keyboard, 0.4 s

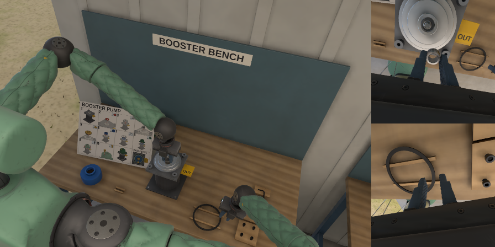R 222 1191 628, -24 97 9, 91 26 -33, 24. L -41 1003 799, 4 100 8, 94 0 -35, 25. Base. Camera 1997, 3 70 71, 100 -4 0

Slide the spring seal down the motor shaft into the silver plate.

L> a4 f3 w44 x24
